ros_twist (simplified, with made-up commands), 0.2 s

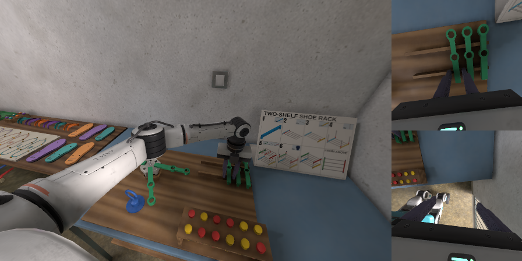R 310 -320 320, 0 0 -100, 0 -100 0, 128. L 568 75 49, 0 0 -100, 25 -97 0, 33. Base. Camera 150 39 552, 75 37 -55, 44 -90 0

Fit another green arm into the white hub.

right_twist: {linear: {x: 0.000, y: 0.000, z: 0.000}, angular: {x: 0.00, y: 0.00, z: 0.00}}
right_gripper: {position: 0.128}
left_twist: {linear: {x: 0.001, y: 0.002, z: -0.001}, angular: {x: 0.00, y: 0.00, z: 0.00}}
left_gripper: {position: 0.000}
cmd_vel: {linear: {x: 0.000, y: 0.000}, angular: {z: 0.00}}
